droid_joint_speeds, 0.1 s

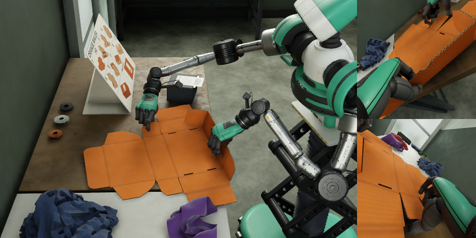R joints 67 40 -61 63 122 -53 -70, 640 -151 22, 17 38 -91, 37 83 42, 34, tips 15 13 110, 15 80 111, 6 44 75, -10 40 67, -21 39 60. L joints 28 24 -37 131 10 -94 38, 444 53 43, 10 -5 -99, -98 18 -11, 0, tips 15 -40 123, 18 -54 125, 4 -52 124, -13 -49 120, -27 -51 109. Torso joints 239. Base. Camera 919 1228 1011, -23 -80 -56, -96 27 1

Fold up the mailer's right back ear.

[0.06, -0.01, -0.05, 0.03, -0.07, 0.00, 0.12, 0.65, 0.000, 0.000, 0.000, 0.000, 0.000, 0.000, 0.000, 0.000, 0.000, 0.000, 0.000, 0.000, 0.000, 0.000, 0.000, -0.13, 0.05, -0.04, -0.08, -0.08, 0.20, 0.02, 1.00, 0.000, 0.000, 0.000, 0.000, 0.000, 0.000, 0.000, 0.000, 0.000, 0.000, 0.000, 0.000, 0.000, 0.000, 0.000, 0.000, 0.000, 0.000, 0.00]
